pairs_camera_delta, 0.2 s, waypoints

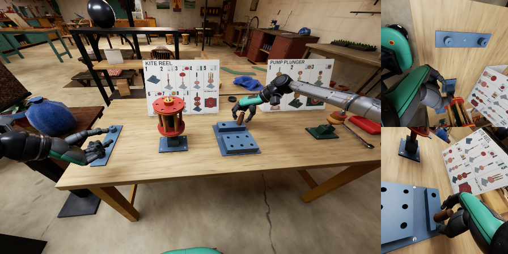R 254 -44 634, -1 74 68, -87 -34 36, 38, tips 15 20 125, 23 73 125, 6 74 126, -10 40 66, -21 39 60. L -278 34 421, 66 -39 64, 11 -79 -60, 18, tips 15 -24 125, 15 -70 126, 6 -43 74, -10 -40 66, -22 -39 59. Base. Head -5 32. Camera 1247, 2 -73 -68

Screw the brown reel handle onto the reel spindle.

R: position x=+0 y=-1 z=+0 rotation rx=+0.0 ry=-0.7 rz=+0.0 grip=-14 thumb thumb_x=+0 thumb_y=+9 thumb_z=+0 index index_x=+0 index_y=-8 index_z=+0 middle middle_x=+0 middle_y=-9 middle_z=+0 ring ring_x=+0 ring_y=+0 ring_z=+0 little little_x=+0 little_y=+1 little_z=-1 | L: position x=+0 y=+0 z=+0 rotation rx=+0.0 ry=+0.0 rz=+0.1 grip=-1 thumb thumb_x=+0 thumb_y=-1 thumb_z=+0 index index_x=+0 index_y=+0 index_z=+0 middle middle_x=-1 middle_y=+0 middle_z=+0 ring ring_x=+0 ring_y=+0 ring_z=-1 little little_x=+0 little_y=+0 little_z=+0 | base forward=+0 left=+0 turn_left=+0.0 | head pan=+0.2 tilt=-0.1
